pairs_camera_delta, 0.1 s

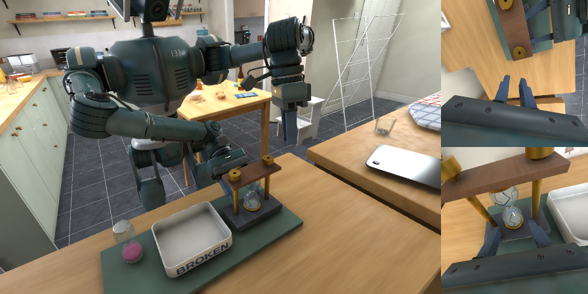R 64 126 565, 46 80 -38, -86 30 -41, 60. L 158 -23 489, 15 94 30, 3 -31 95, 21. Base. Camera 437, -7 -87 -49

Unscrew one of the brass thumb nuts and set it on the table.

R: position x=-1 y=+2 z=+2 rotation rx=+0.6 ry=-0.1 rz=+0.1 | L: position x=-4 y=+1 z=+0 rotation rx=+1.1 ry=+1.2 rz=+0.8 | base forward=+0 left=+0 turn_left=+0.0
